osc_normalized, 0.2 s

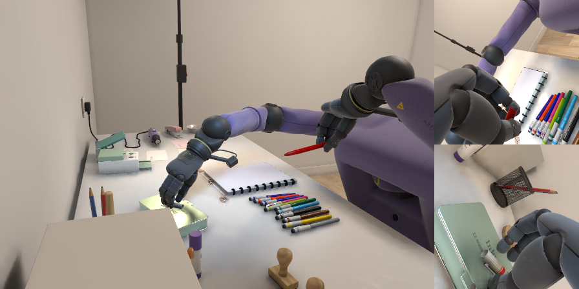R 852 -72 49, 36 -10 -93, 71 67 20, 28, tips 16 17 106, 26 60 107, 7 60 107. L 542 58 200, 21 -28 -94, 23 95 -23, 3, tips 17 -29 105, 26 -48 106, 7 -48 106. Camera 974 611 379, -30 -91 -27, -95 31 2

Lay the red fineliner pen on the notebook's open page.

[0.001, -0.001, 0.070, 0.000, 0.000, 0.000, 0.27, 0.001, 0.010, 0.002, 0.000, 0.000, 0.000, 0.000, 0.000, 0.000, 0.000, 0.000, 0.000, 0.000, 0.000, 0.000, 1.00, 0.000, 0.000, 0.000, 0.000, 0.000, 0.000, 0.000, 0.000, 0.000]
